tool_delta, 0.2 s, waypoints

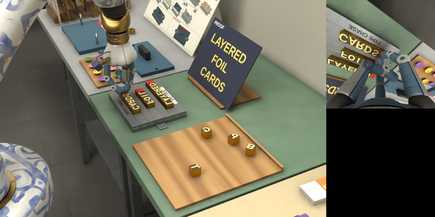R -138 650 1107, 0 100 1, -42 0 91, 15, tips 0 28 99, 9 3 146, -9 3 146. Base. Camera 689, -2 54 84, 100 4 0

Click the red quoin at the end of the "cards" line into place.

R500498519501501500502t500500502i497505502m501505502 B500500500
